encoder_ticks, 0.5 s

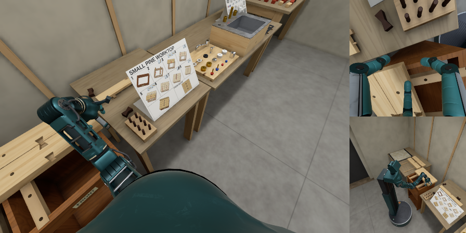R joints -47 37 97 -37 -98 -146, 485 317 139, 15 -2 -99, -99 9 -15, 75, tips 0 -53 153, 36 21 152, -38 22 153. Torso joints 633. Base. Camera 102 -4 698, 58 -3 -82, -6 -100 0
1510,2473,3156,1625,928,392,75,0,-53,153,36,21,152,-38,22,153,633,0,0,2048

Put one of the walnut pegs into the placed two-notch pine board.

1633,2489,3091,1567,905,497,34,0,-30,153,20,11,152,-21,12,153,633,0,0,2048
